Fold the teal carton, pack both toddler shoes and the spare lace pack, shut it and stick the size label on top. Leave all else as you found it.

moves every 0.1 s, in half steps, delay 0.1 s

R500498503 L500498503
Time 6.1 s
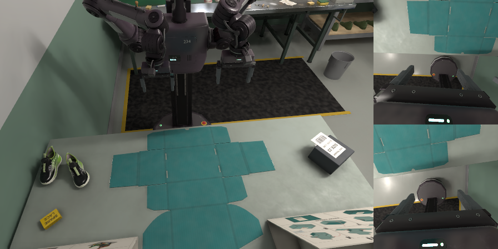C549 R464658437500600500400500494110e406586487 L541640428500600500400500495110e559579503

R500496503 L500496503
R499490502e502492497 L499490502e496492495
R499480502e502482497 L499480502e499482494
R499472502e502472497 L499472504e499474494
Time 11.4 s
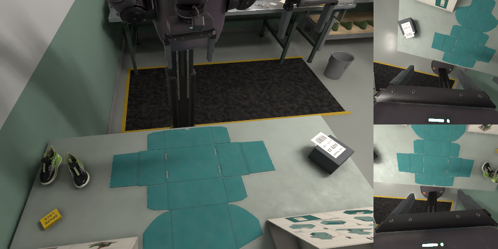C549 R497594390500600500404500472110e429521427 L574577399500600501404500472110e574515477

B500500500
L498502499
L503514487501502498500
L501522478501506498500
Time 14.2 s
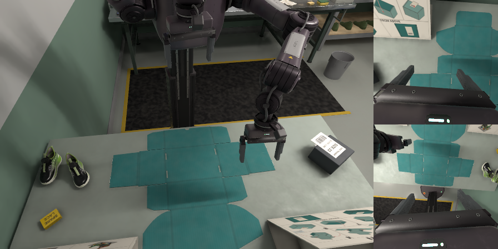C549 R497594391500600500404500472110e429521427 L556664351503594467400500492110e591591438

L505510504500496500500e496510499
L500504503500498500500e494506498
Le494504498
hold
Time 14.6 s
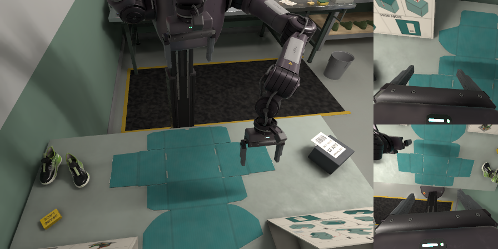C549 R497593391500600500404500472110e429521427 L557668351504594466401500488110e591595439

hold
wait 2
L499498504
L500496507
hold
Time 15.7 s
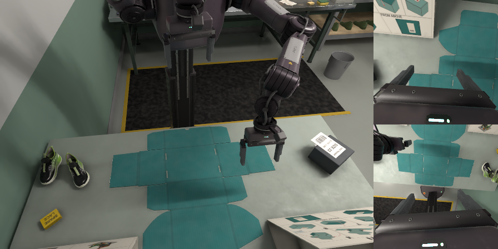C549 R497594391500600500404500472110e429521427 L557667352504594466401500489110e592595439

R505522494501482498500e504520475
R506532489501476496500e501532463
R509542484502468494500e500538457
R509550482500462493500e498544453
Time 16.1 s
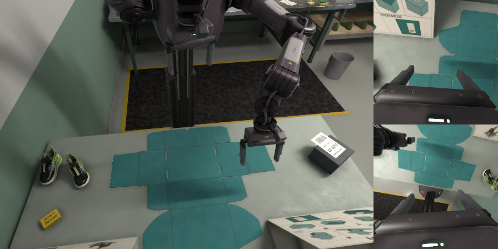C549 R498599389502600501409502459110e428525422 L557667352504594466401500489110e592595439

R510560480500458493500e496552449
R510568480500456490500e494560448
R510574480498452489500e492568448
R505578481497452490500e489576452
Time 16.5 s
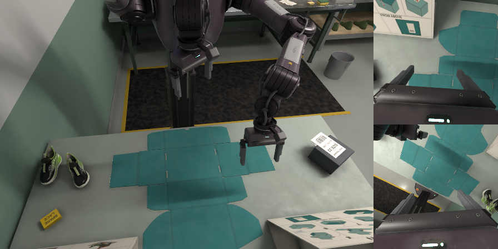C549 R501612384507600504426507433110e427536412 L557667352504594466401500489110e592595439

R502582481496452489500e487580457
R499586482494452488500e484586462
R494588485493454490500e483586469
R487586487493458492500e484580478
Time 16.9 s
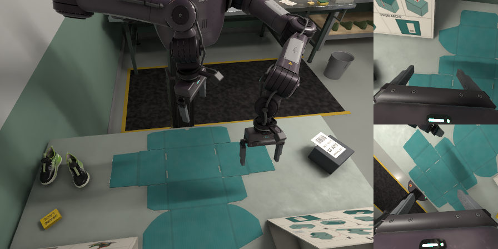C549 R501631379513599505457510410110e423554402 L557667352504594466401500489110e592595439

R483584489492462494500e482582484
R479580494491464496500e482576491
R477576497491468498500e482564497
R476566499493472500500e486562499
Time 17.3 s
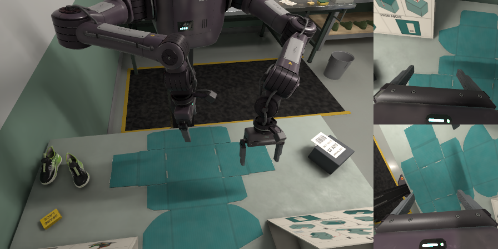C549 R498650376517599504487506401110e418572399 L557668352504594466401500489110e592595439

R474558501493476500500e485554503
R476550502494480501500e489540504
R480538503494486501500e493532502
R488524503497490500500e495522504
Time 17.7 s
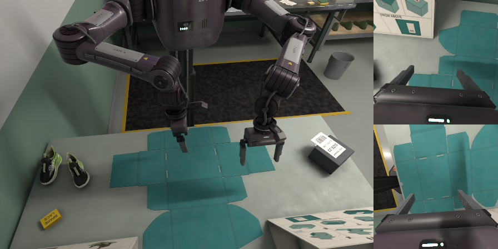C549 R492664375516599503506502400110e413583400 L557668352504594466401500489110e592595439

R492512504499494502500
hold
R500500503
hold
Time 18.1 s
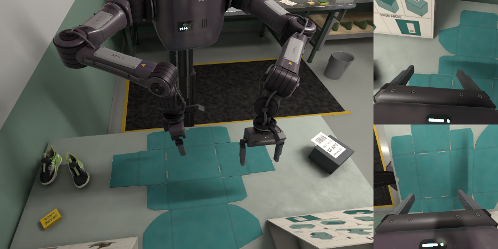C549 R490668375515599502511500401110e412586401 L557667352504594466401500489110e592595439

hold
hold
hold
R501496506
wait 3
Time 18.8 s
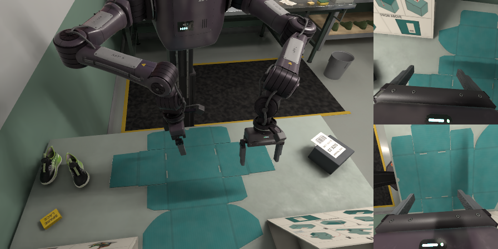C549 R490668376515599502511500401110e412586401 L557667352504594466401500489110e592595439

R500506503 L500506503500500500461
R499516504500500500496e503500500 L499516504500500500460
R499530504 L498528506500500500460
R499540504498500499495 L497538508
R498546506 L497546508500500500460
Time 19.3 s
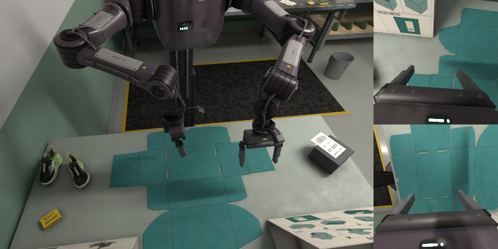C549 R490671376515599502511500401110e412586401 L557671352504594466401500488102e591597439

R498548503 L497550508498500499460
R499548504 L497548508497500500460
R498544506 L497542508499502502460
R499532504 L498530506500500500460e488508496
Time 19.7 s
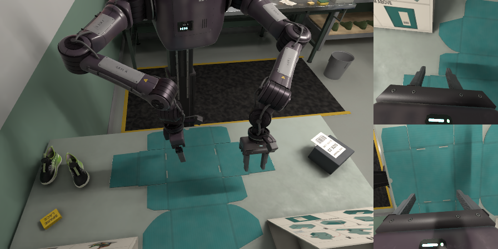C549 R490683376516599502511500401105e413591401 L556682353504594466401500489044e590602440

R500520503 L498518503500500500470
L499508504
hold
R500498503
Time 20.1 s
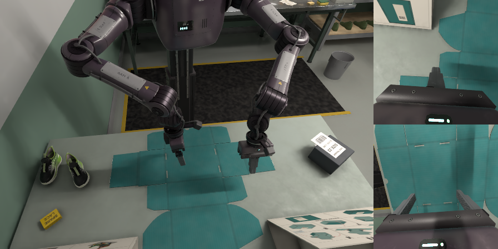C549 R489688376516599502511500401105e414594401 L555687354504594466401500489000e589603440

hold
hold
R500498503
R500508503 L500506503
R500526503 L500518503
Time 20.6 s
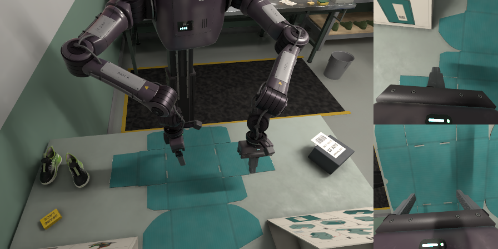C549 R489688376516599501511500401105e413594401 L555688354504594466401500489000e590603440

R503548502 L502540504
R502568501e526528495 L503566502
R502574501 L502578501
R500562503500500500500 L500574503
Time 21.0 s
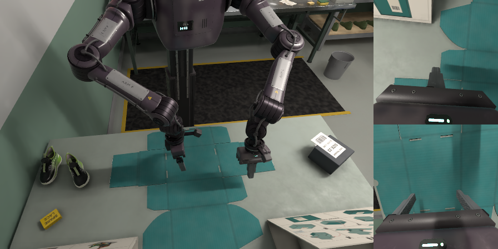C549 R490701376516599502511500401105e416598401 L556699354504594466401500489000e587608440

R500544503 L502556504
R499528502 L502530504
R499516504 L495512504
R499514504 L488504503
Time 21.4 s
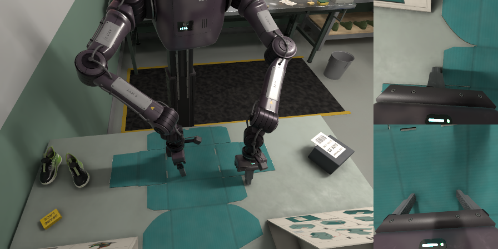C549 R490709376516599502511500401105e419603401 L556709353504594466401500489000e582613440

L480506503
R499516504 L479506501
L479502501
L482498501
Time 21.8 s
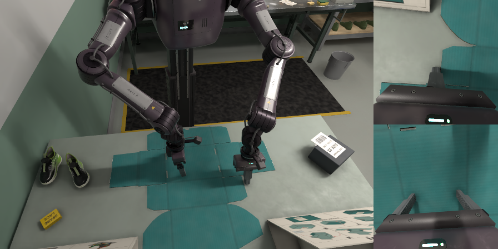C549 R490709376515599502511500401105e420603401 L554709354505594466401501489000e581614440

L488492499
L490482500
L487472500e505484494
L483464499
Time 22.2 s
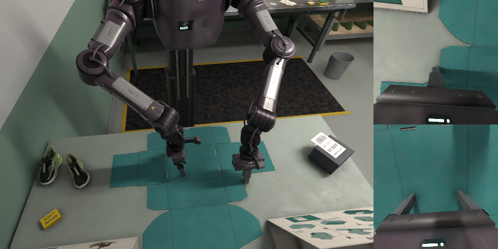C549 R490709376515599502511500401105e420603401 L553707354505594466401501489000e581613440

L478460499
L471456498
L461454498
L451456495
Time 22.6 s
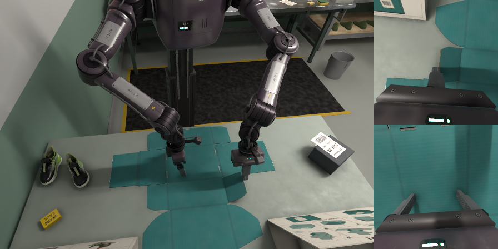C549 R490709376515599502511500401105e420603401 L550699353505594466401501489000e582609438

L439464494
L428472493499500504500
L422488493499500512500
L425500493497500520500e476506495
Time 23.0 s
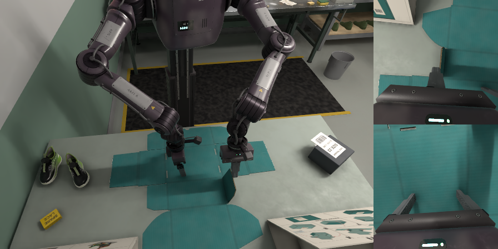C549 R490709376515599502511500401105e420604401 L537692352503594466401499489000e578607435

L432514493497500528500
L438528495497500530500
L448540496497500530500
L457548497497502530500
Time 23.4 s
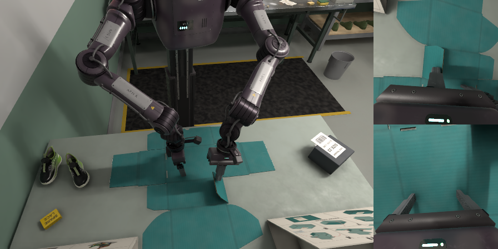C549 R490709376516599502511500401105e420603401 L522696350484592464403478489000e574611436

L471546498497502523500
L483542499498500516500
L492528501
L499512502
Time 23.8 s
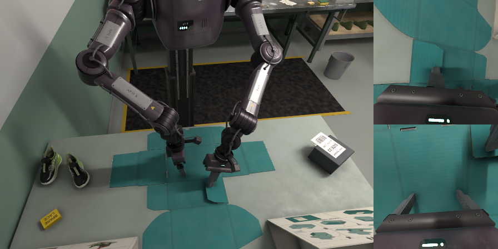C549 R490709376516599502511500401105e420603401 L516706349469587462408463489000e570618438

L507492520501500498500
L520472556504502491500
L535462582507502485500e580486524
L543464588508502483500e572482525
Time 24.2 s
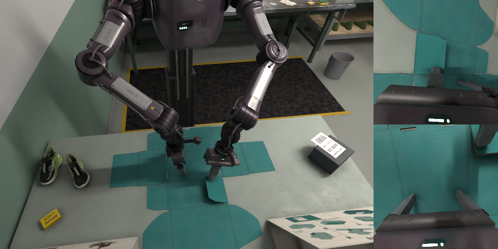C549 R490709376516599502511500401105e420603401 L519702357473589464406467490000e577619441

L548478589511502483500e559486528
L551490592511502486500e553490530
L554500594511502486500
L557504594511500486500
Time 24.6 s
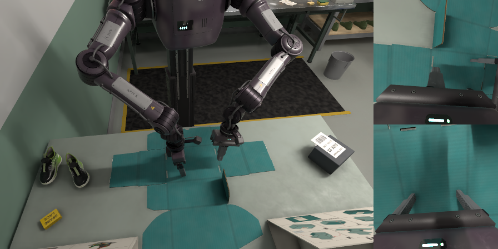C549 R490709376516599502511500401105e420603401 L529698378483594471403479489000e592616448

L556502591511500486500
L556502591512502484500
L554506591512502484500e536490532
L549512590508500486500e533490533
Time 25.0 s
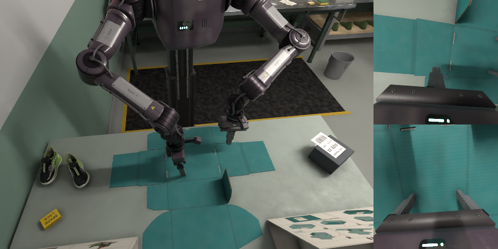C549 R490709376515599502511500401105e420603401 L541699398494597478401491489000e602615457

L541520582507500488500
L527528563504500491500
L514524538502500494500
L505512516
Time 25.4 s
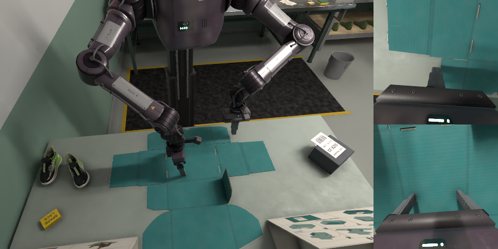C549 R490709376515599502511500401105e420604401 L549704414501598482401499489000e608614464

L500502503
hold
hold
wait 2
L501500496
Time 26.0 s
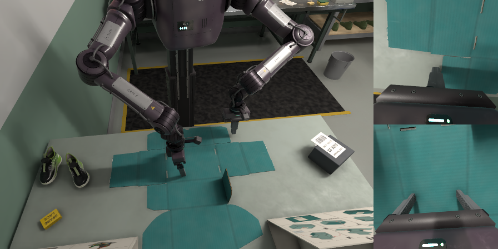C549 R490709376515599502511500401105e420604401 L549705415502598482401500489000e608615465

hold
hold
hold
L500506500
L500514503
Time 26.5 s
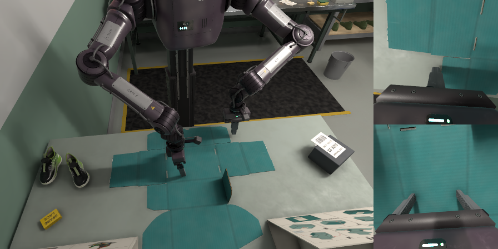C549 R490709376515599502511500401105e420604401 L549705415502598482401500489000e608615465

L499518504
L499520502500502500500
L499520502
L499516502
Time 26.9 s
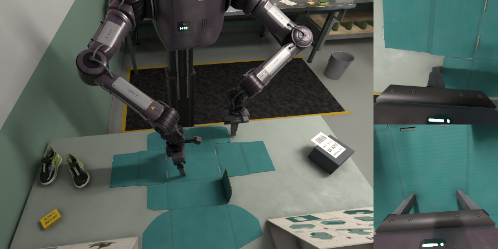C549 R490709376515599502511500401105e420604401 L549709415502598482401500489000e608616465

L490508500
L483508499
L478508499
L476508499
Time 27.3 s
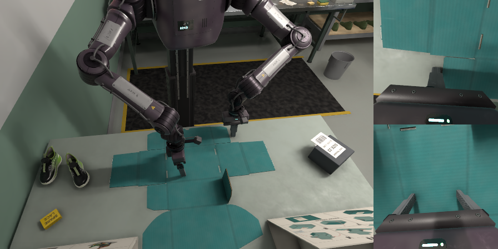C549 R490709376515599502511500401105e420604401 L549710415503598482401501489000e607617465

L477504497
L481498498
L486490499500500503500
L488480499
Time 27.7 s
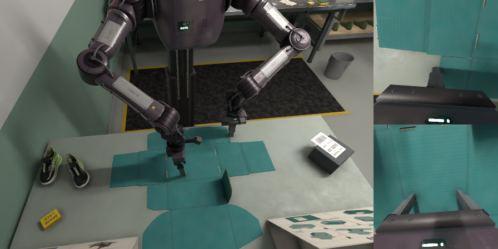C549 R490709376515599502511500401105e420604401 L547710415503598483401501489000e606618464

L486470499
L481462498
L472458497
L465456496e488488476
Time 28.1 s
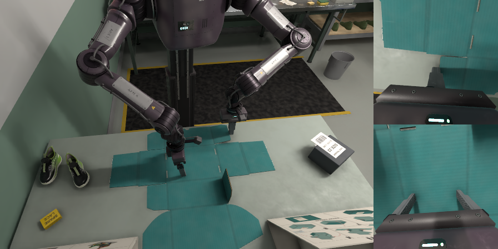C549 R490709376515599502511500401105e420604401 L546704415503599483401501489000e606617463

L455456493e482482464
L445460493e475472451
L433468492499500504500e467474447
L424480490498500509500e462492458
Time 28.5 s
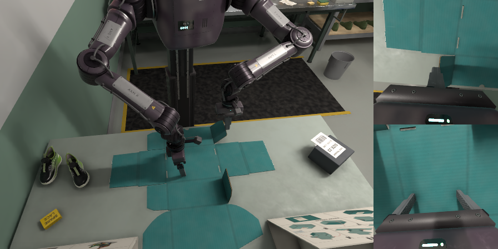C549 R490709376515599502511500401105e420604401 L539694414503599483401501489000e602612455

L424496490498500516500e472510481
L428508493497500523500e489520502
L434522495495500529500e501526518
L441536495496500532500
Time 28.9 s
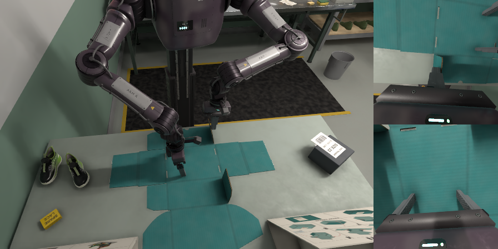C549 R490709376516599502511500401105e420604401 L522693412492598482401490489000e596613449

L454544495497500530500
L465548496497500528500
L478546499497500520500
L487538500499500512500
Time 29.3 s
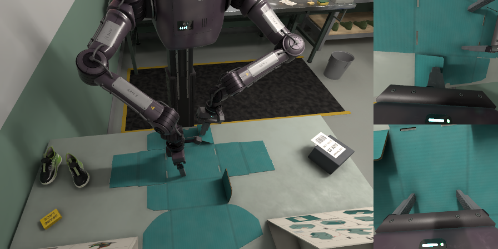C549 R490709376515599502511500401105e420603401 L511702411471593479406468490000e598620456

L494522501
L498504499499502502510
L502488484498514496500
R499512504501500498471 L505470466496528489518
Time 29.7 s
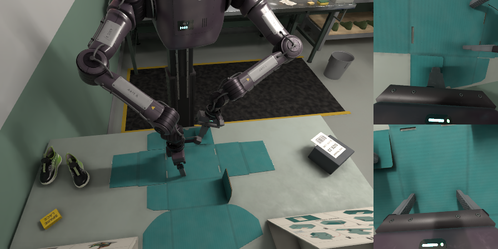C549 R490709376515599502511500401105e420603401 L509707410465591479408463491000e598622459

R494494508 L507462458495532486500e482462451
R487474513500502500460 L506464462495532486517
R479452517500506500500 L505472466494534488500
R470444523500514500460 L503480472496534489510
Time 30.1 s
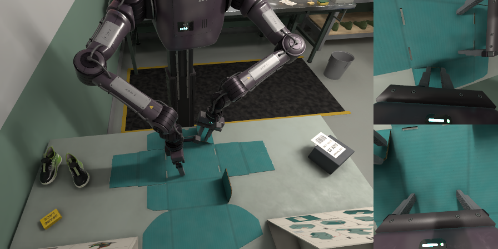C549 R488707377515599502511500401105e417602401 L511700402469594483405471513029e595616450

R465464526499524502460 L503490477494534491500
R463486525499530502461e465490516 L503498477494534491510
R463496522499534502500 L505502476496534492500
R464498520499534502468 L505500474496534492510
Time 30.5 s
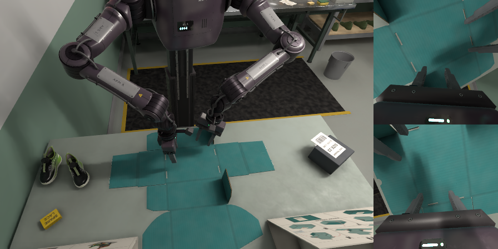C549 R481699382515599499494500400065e407599405 L511698396473595487410480539049e590611444

R463498525499534502500 L504500475496534492500
R463496525499534502477 L503498477496534492510
R461496525502534501500 L504498478494534491500
R461498525502534501489 L504500478494534491510
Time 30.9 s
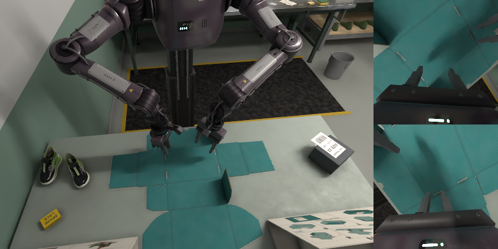C549 R472699386513599494468499405022e399598410 L512698390476597492423486562069e585607439

R463498525499534502500 L503500477496534492500e464478475
R463496522498534503496 L504502478496534492509
R462496524499534502500 L500506480495536494500
R463498525499534502495 L495510486496536495510
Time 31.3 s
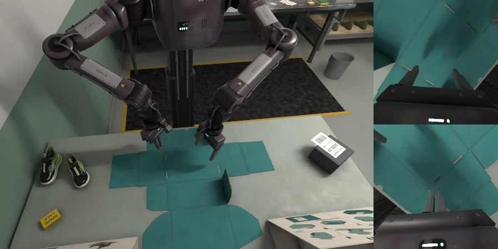C549 R463698391510599491444498417004e392597416 L513698384481598494442493581088e578603434

R463498525500534503500 L494512491496534495500
R465500523500534500500e483490519 L494516491495534496506
R470504523498534499500 L493516490497534498500
R474508518498534499500 L492516491497534498500
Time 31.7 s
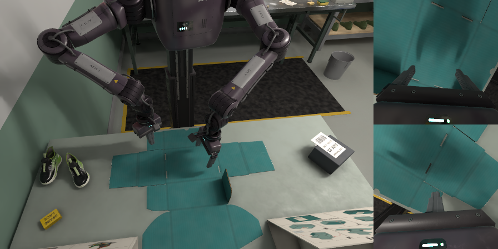C549 R455698396506599489424497435000e386595422 L511701381483598497466497594104e571602431

R477512517498534499500 L493522492497530498500
R478512516497534498500 L495528496497522498500
R479514517498534496500 L500530500
R481514518498534496500 L503526502498502499500
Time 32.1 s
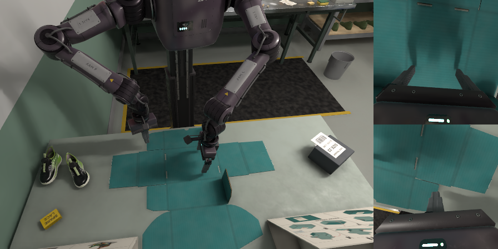C549 R449701399504599485409498458000e382595427 L509707378484599499488499599104e563603430

R482512517497532498500 L502518504
R482512514498530499500 L502516504
R486510509500524497500 L502518504
R492506504498514499500
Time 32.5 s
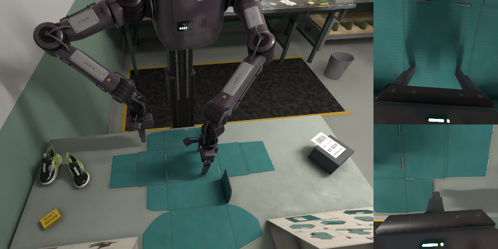C549 R445704403502599483402499482000e380595430 L509709378485599498489500599104e561604430

R496504502500506500500
hold
hold
R503498500
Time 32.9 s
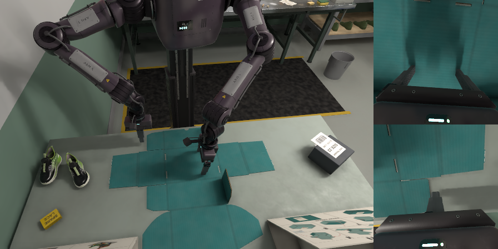C549 R443705403502598483401500489000e380595431 L509709378485599498489500599104e561604430

hold
R501504498
R501512498
R501516498500498500500
R501518496
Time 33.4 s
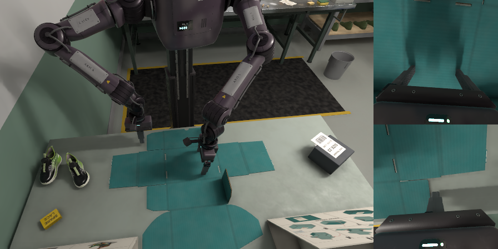C549 R443707403502598483401500489000e380596430 L509709378485599498489500599104e561604430

R500518497
R503516500
R510508500
R519504502
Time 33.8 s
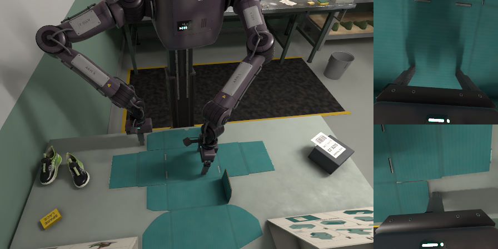C549 R443710403502598483401500488000e381597429 L509709378485599498489500599104e561604430

R523504503
R523504503
R522500501
R514496501
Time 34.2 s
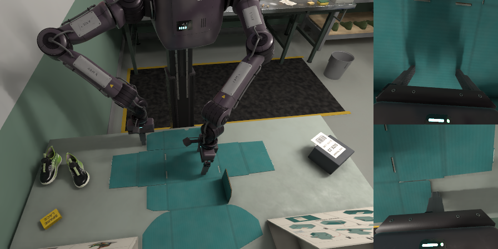C549 R445710403501598483401499488000e382598428 L509709378485599498489500599104e560604430

R511486498
R513478500
R516470499e500486497
R520462500
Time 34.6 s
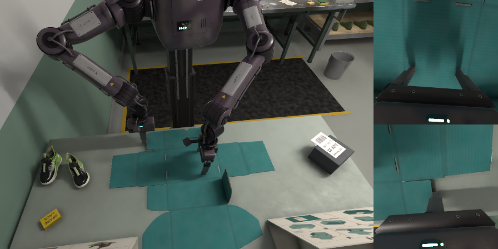C549 R446707403501599483401499488000e382598428 L509709378485599498490500599104e561604430

R527456501
R534456501
R543458503
R553460503
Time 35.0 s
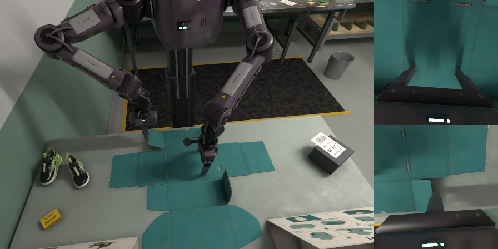C549 R450698404501599483401499488000e383596426 L510709378485599498490500599104e560604430

R568468504
R576478505500500493500
R575492507502500484500
R574506509501500476500
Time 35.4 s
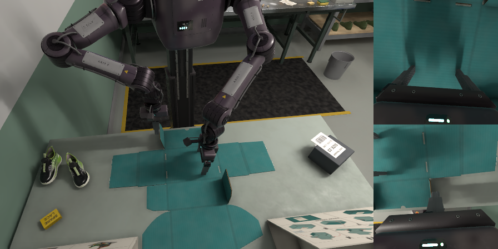C549 R464692405505598483401503488000e390598419 L510709378485599498490500599104e561604430

R567524511502500471500e499510504
R561536509504500468500
R551544506503500470500
R539548505502500471500
